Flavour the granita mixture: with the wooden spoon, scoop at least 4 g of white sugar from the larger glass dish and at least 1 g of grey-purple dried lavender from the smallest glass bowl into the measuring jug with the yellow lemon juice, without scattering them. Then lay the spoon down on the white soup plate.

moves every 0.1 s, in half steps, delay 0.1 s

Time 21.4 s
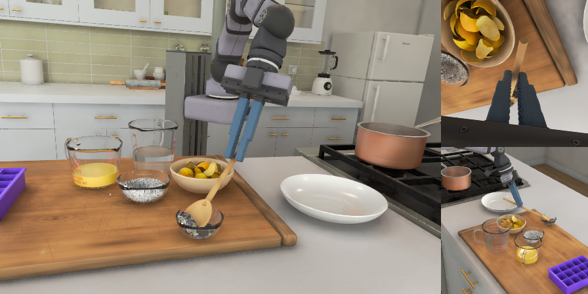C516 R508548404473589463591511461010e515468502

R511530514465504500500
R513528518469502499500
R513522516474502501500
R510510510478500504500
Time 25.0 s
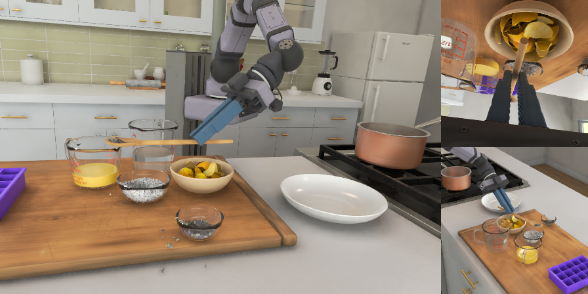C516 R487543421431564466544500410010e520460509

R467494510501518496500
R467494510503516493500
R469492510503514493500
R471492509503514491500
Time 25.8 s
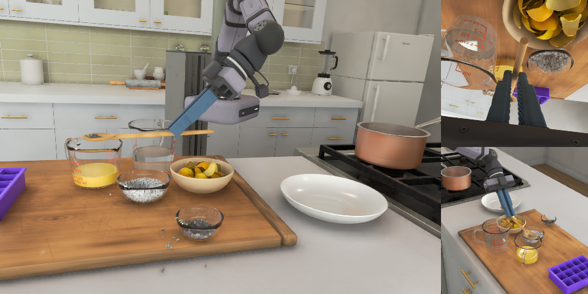C516 R475540425433572483525500403010e514461507

hold
hold
hold
hold
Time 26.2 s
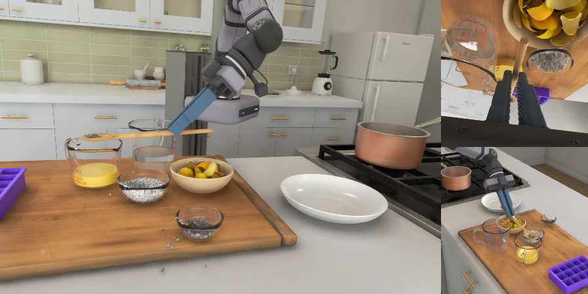C516 R475540425434573482525500403010e513461507

hold
R501494496495506495500
R500490490488510488500
R500486486483512485500
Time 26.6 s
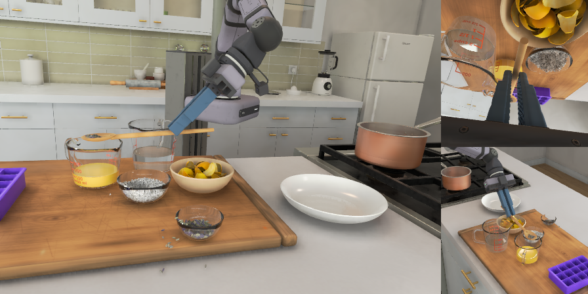C516 R476539424435574482522497403010e513461507

R500484486480514481500
R501482484478514480500
R499480484476516478500
R495478485475516476500
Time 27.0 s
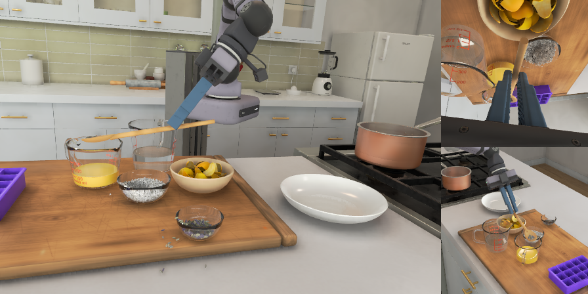C516 R476536421444579477510479403010e510458509

R495478485475516476500
R494478487475516476500
R492478489476518478500
R490474492476518478500
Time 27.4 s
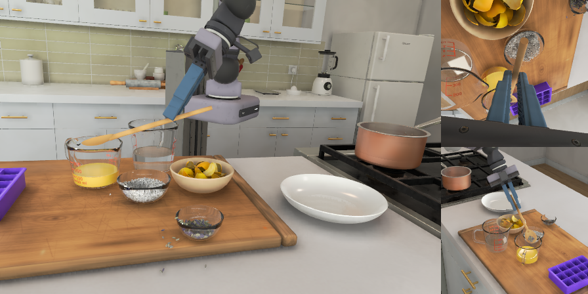C516 R474531418455583468493461408010e506454514

R488474492477516476500
R487474494475516476500
R485474495475516476500
R485474497475516476500
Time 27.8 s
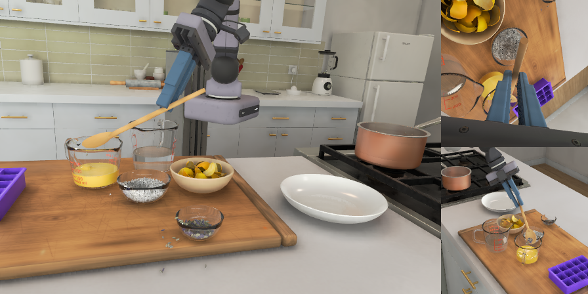C516 R472526417466584458473448419010e503450520

R484474499478516478500
R484476501478516480500
R486480500480514481500
R486484502483512483500
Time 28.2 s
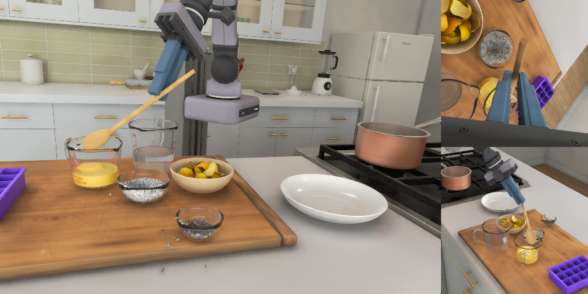C516 R469521416474581447455441433010e500446526

R488484502487510486500
R497474505495498493500
R507464505500486500500
R520458500503478504500
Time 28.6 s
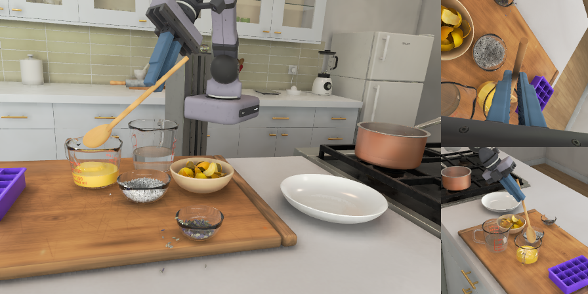C516 R467516417479579442449440438010e499445530

R533460494505472503500
R544470484505466503500
R550484475504464501500
R552498471504466499500
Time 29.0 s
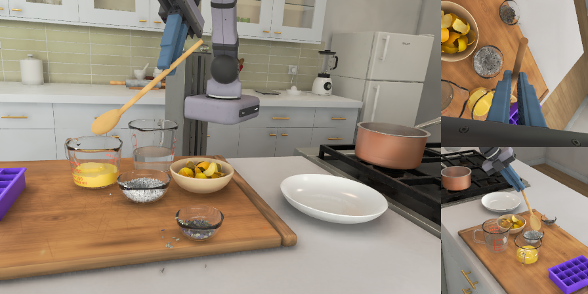C516 R475508415490580441465441427010e499444531

R554506470502466498500
R552514471501464496500
R550518471501464496500
R546522472501466496500
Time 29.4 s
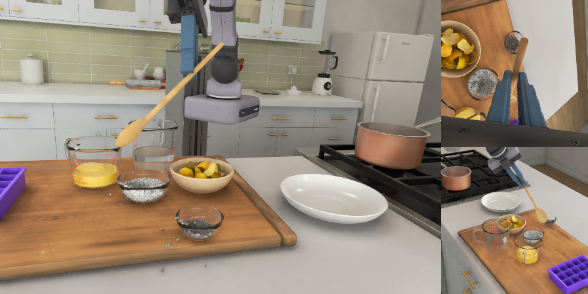C516 R486510408507581442485443419010e498447525

R543522476501466496500
R539520481499466494500
R537520481499466494500
R535520482499466494500
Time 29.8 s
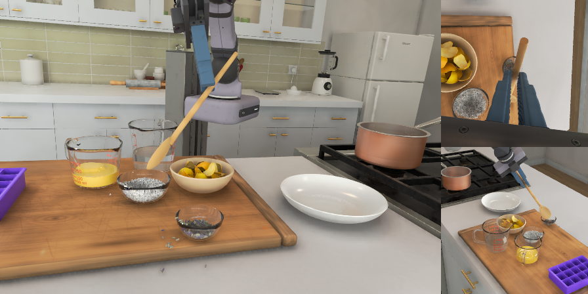C516 R496514403525581447504444417010e495453516

R533520482499466494500
R532522484497466494500
R530524485495468497500
R526526485497474496500
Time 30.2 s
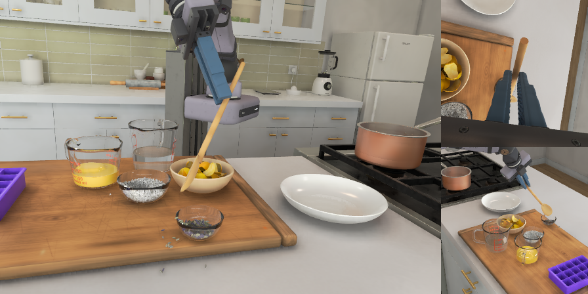C516 R503519400540579454523443421010e493462507

R520524488500480498500
R511514494
R504504497
R500498500498500500500
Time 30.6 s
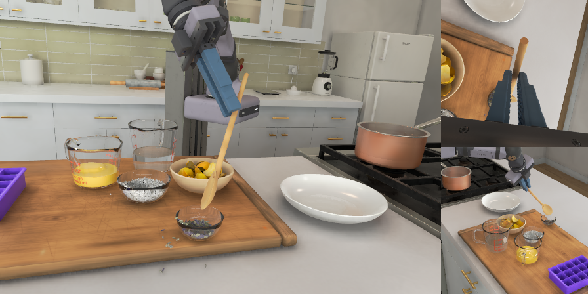C516 R506523398546579459532442425010e491470501

hold
hold
hold
hold
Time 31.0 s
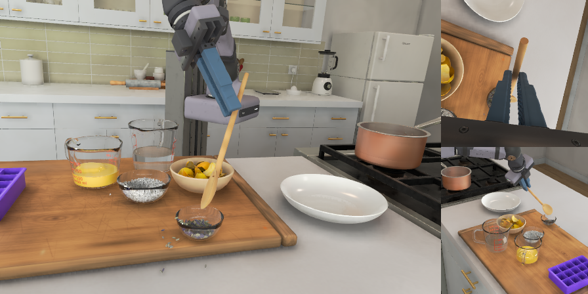C516 R506523397546578458532442425010e491470501

hold
hold
hold
hold
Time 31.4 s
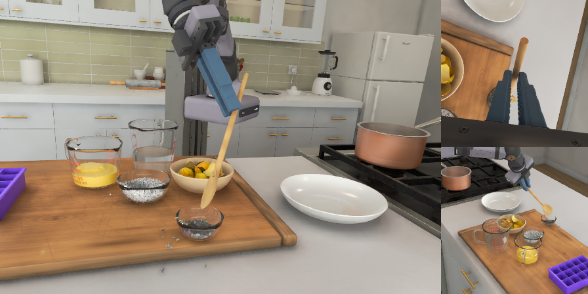C516 R506523398546578459532442425010e491470501

hold
hold
hold
hold
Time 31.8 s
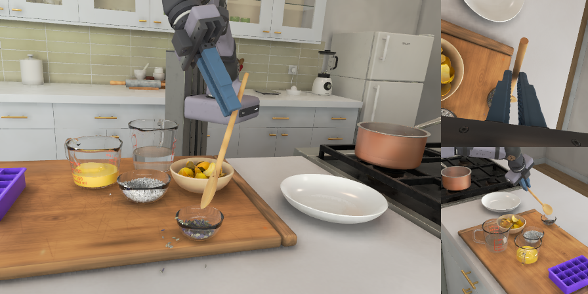C516 R506523398546578459532442425010e491470501

hold
hold
hold
hold
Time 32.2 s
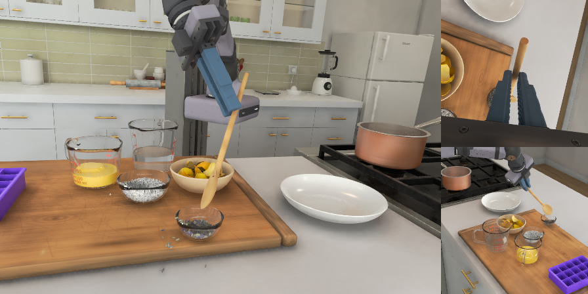C516 R506523398546578459532442425010e491470501

hold
hold
hold
hold
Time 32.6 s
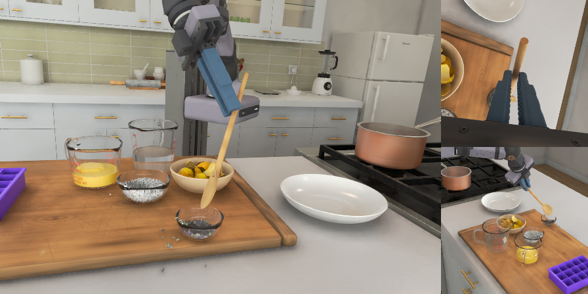C516 R506523398546578459532442425010e491470501

hold
hold
hold
hold
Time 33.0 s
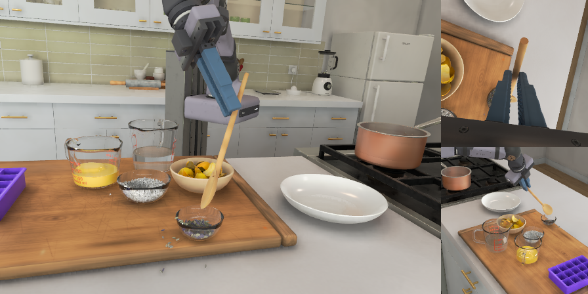C516 R506523398546578459532442425010e491470501

hold
hold
hold
hold
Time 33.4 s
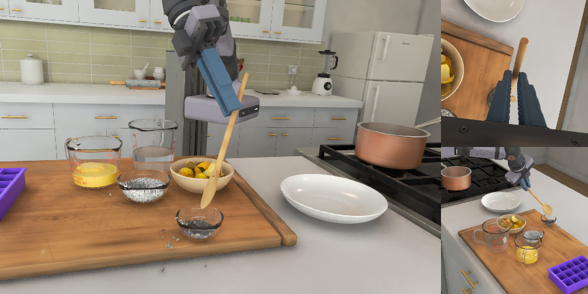C516 R506523398546578459532442425010e491470501

hold
hold
hold
hold
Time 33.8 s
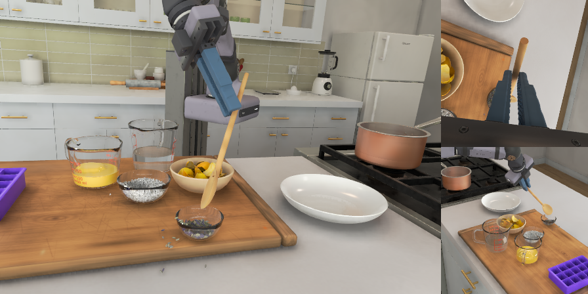C516 R506523398546578459532442425010e491470501

hold
R498510500499504492500
R494520499495510485500
R492524499495514481500
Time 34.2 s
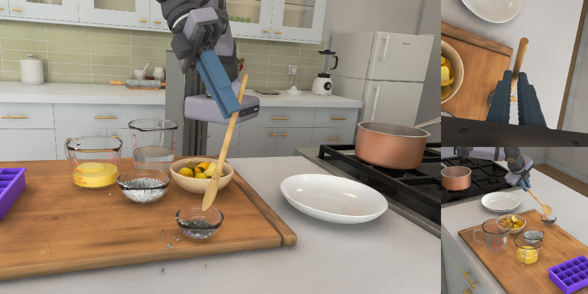C516 R506525398548576457528440425010e491469501

R494522501495514483500
R498526500496510489500
R500530498499506492500
R500530498500502498500
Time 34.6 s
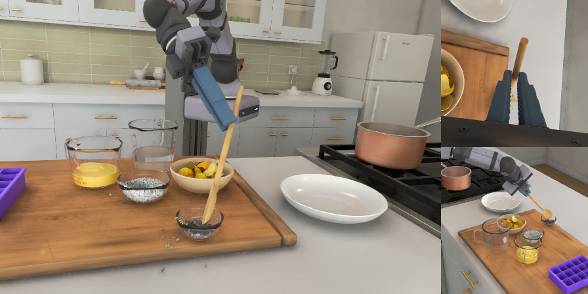C516 R505530397553569450515435426010e489466504

R502526500501498504500
R504516501504492511500
R502508502505486517500
R498506502506484523500
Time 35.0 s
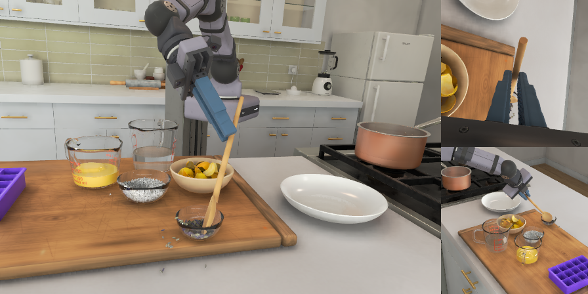C516 R506534397551572453521436426010e489468503

R496506501506484525500
R492508503505486526500
R489510504501486526500
R493510505501484526500
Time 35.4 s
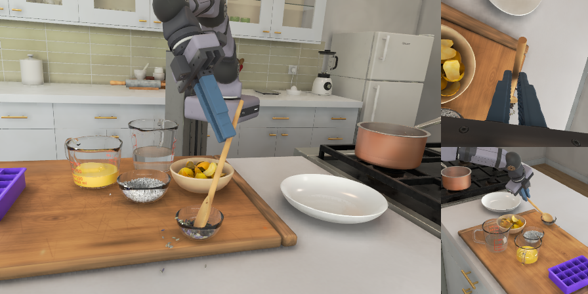C516 R504536398541582461540445427010e491471500

R503510504501484528500
R509514505499484531500
R511514506500484533500
R514514508502484534500
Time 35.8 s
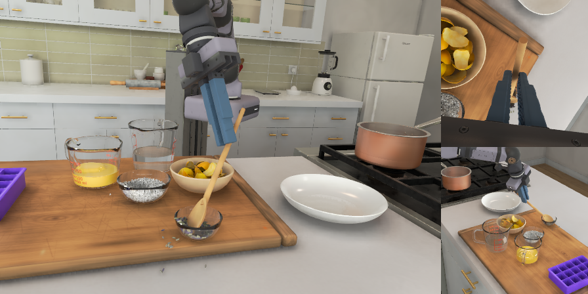C516 R505539399527590465560456433010e496471499

R513512506504484534500
R513514506504484534500
R511514506504484534500
R509512506504486534500
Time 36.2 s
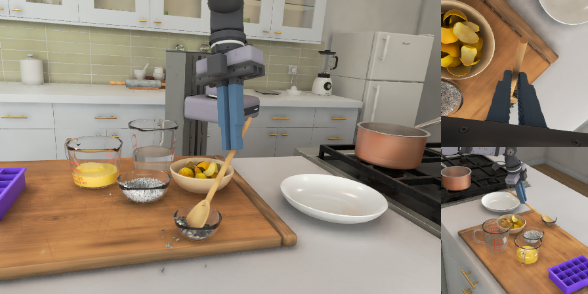C516 R507542401507595470577475441010e503471498

R509508505506488535500
R509508503508486535500
R509510503508486535500
R504512501508486533500
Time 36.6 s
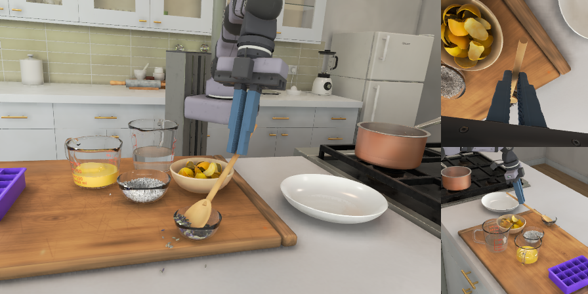C516 R509544401485595474586500449010e511475496

R504512499506486532500
R504514499496492521500
R505516503483500509500
R506518509478504500500
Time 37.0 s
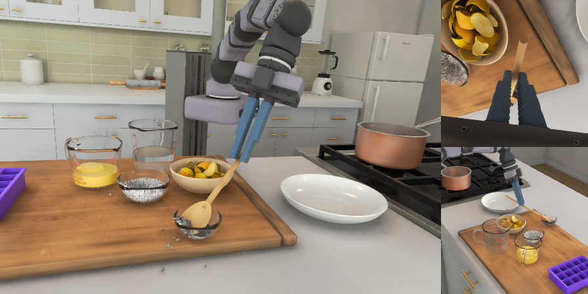C516 R510547401469591472588516455010e518480495

R508520511471506497500
R512524512467506498500
R517528513466504502500
R517530515468502504500
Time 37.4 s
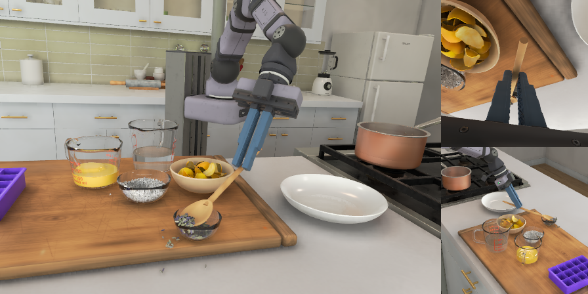C516 R512551403468583454586505449010e519466504

R512524510475500506500
R505514505481500507500
R502504502489502506500
R500500500
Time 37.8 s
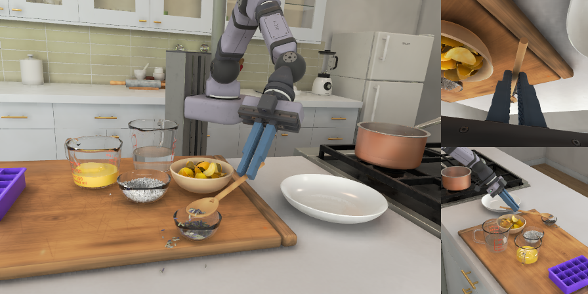C516 R514556405464571440586500449010e522462508

R498500500500500500500
hold
hold
hold
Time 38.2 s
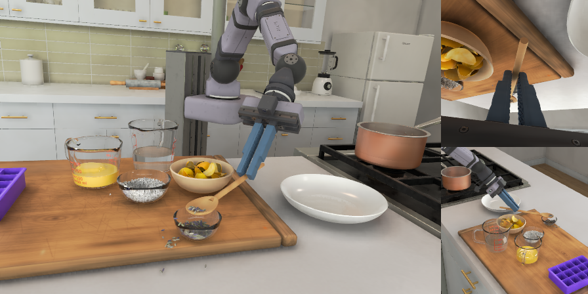C516 R514555405463571440586500448010e522462508

hold
R500488500496502503500
R500476500492502503500
R496470503491506506500
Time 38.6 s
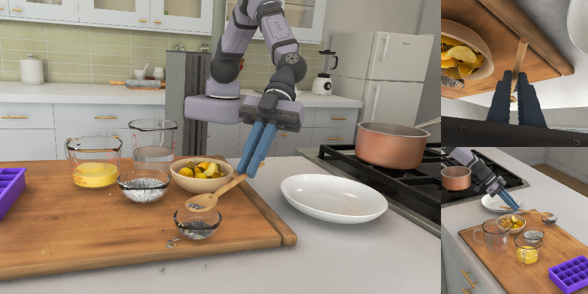C516 R514554405462569439585500448010e522462508

R493474505491510506500
R487478508491514506500
R482482511491516508500
R476484516495520505500
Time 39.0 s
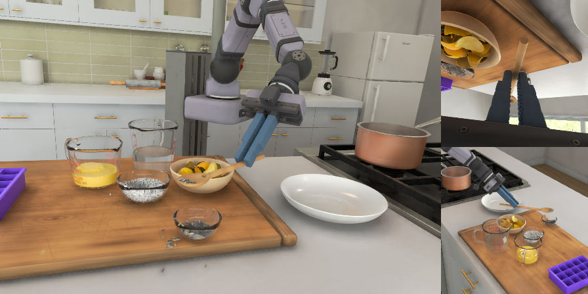C516 R512548407454563438581500441010e523460510

R473484519498522502500
R469484520500522500500
R467486520500522500500
R463490521500522500500
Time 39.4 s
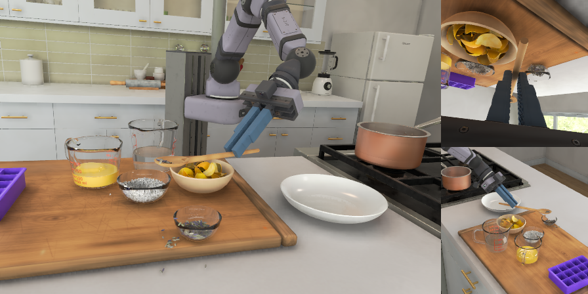C516 R506545411444562445570500429010e524460510

R463494521500522500500
R463496519500522500500
R463496519502522500500
R463496519502520500500
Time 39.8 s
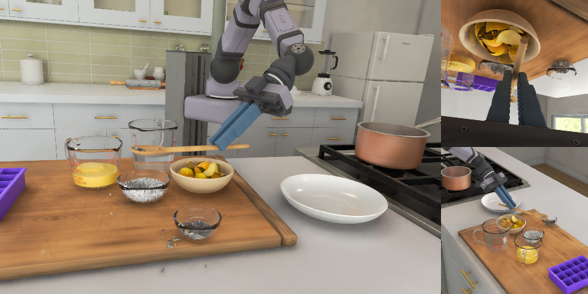C516 R498544415436562455558500418010e523461510

R462496517500520500500
R462498517500518500500
R462498517500518500500
R464498516502518500500
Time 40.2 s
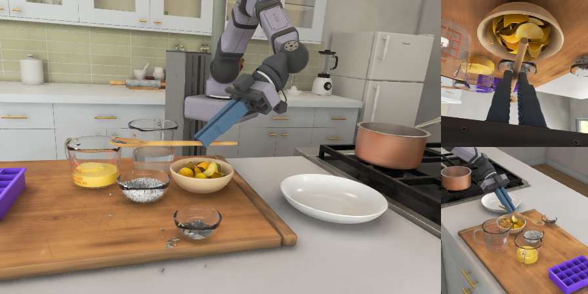C516 R490543419431563465545500411010e521462508

R464496514502516498500
R466494514501514496500
R466492514503514493500
R470492511503514491500
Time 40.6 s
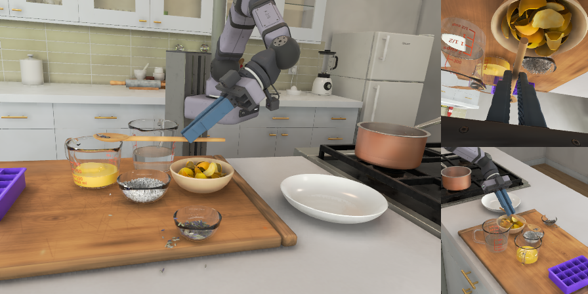C516 R482542422429565474534500406010e518462507

R470492511503512491500
R475492508503510491500
R483492507503508491500
R492494503501504494500
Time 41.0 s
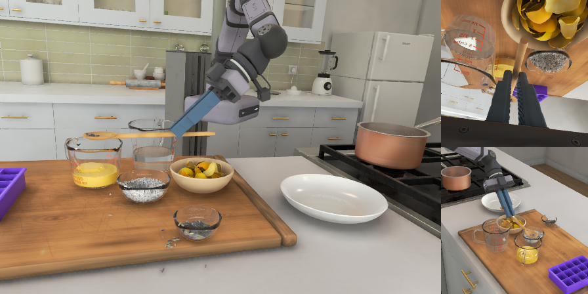C516 R476540425431570482526500403010e515461507

R498498500
R500500500
hold
hold
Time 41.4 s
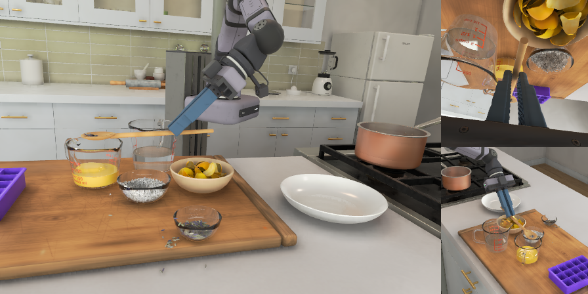C516 R476540425433572483525500403010e513461507

hold
R501496496495504495500
R500490490490508488500
R500488488485510484500
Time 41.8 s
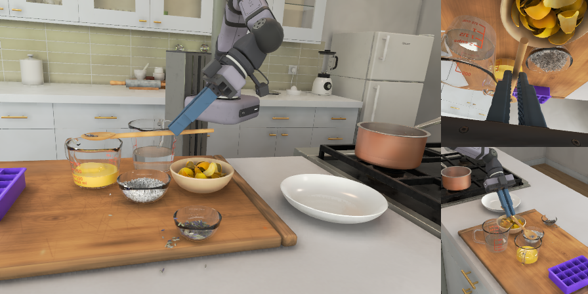C516 R476539424434573482523497403010e513461507

R500488488483512485500
R500484486481514483500
R501480484480514479500
R498480486478514478500
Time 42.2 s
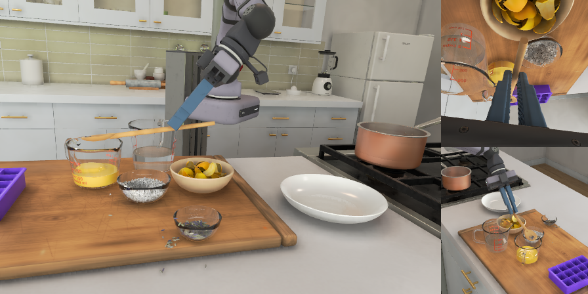C516 R476536421442578478512481403010e511459509

R496480487478514478500
R496482489478516480500
R494480489478516480500
R492480489478516478500
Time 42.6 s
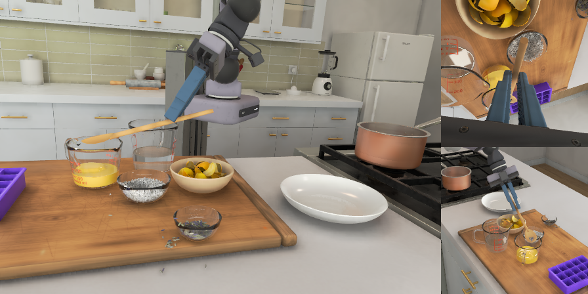C516 R475532419452583470497465407010e507455513

R490478492478514478500
R489478494478514480500
R489476494478516480500
R489474494478516478500
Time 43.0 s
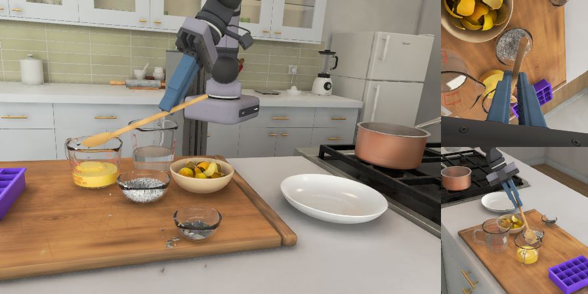C516 R473527417462584461480451415010e504451518

R487474496478514478500
R484476499478514480500
R484478501480516479500
R486480500482514481500
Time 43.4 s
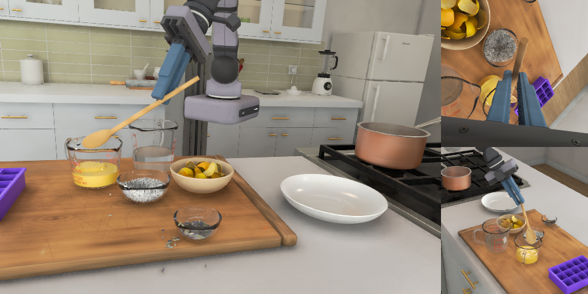C516 R470522416471582451461443427010e501448524

R486484500483512483500
R486486502485510484500
R488486502488510488500
R494492501493506493500
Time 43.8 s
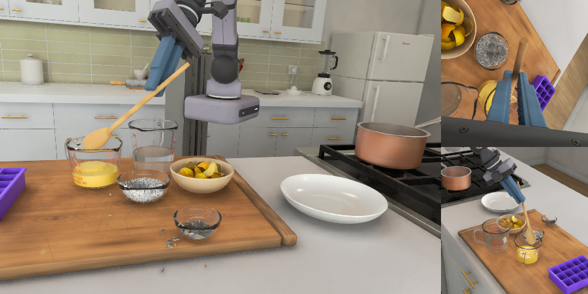C516 R467519417477579443448441439010e499445529

hold
R500500500
hold
hold
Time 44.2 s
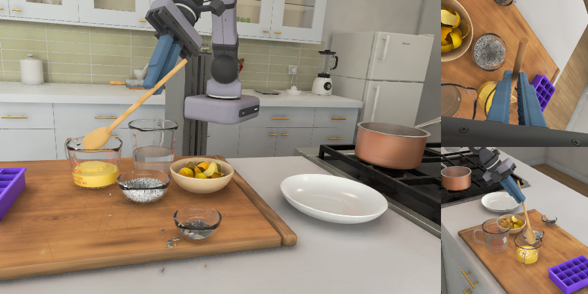C516 R467518417477578442446440441010e499445530

hold
R502500500
R502500502
R502500502
